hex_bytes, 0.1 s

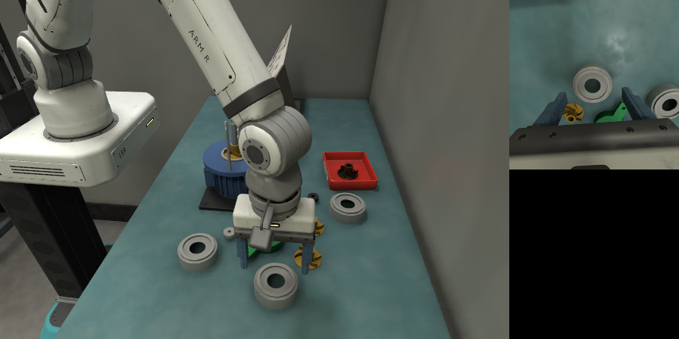R 18 421 342, 0 100 0, -99 0 14, 85. Base. Camera 491, -2 57 82, 100 3 0

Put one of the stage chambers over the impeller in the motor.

8077FD7FA800800800392800800800
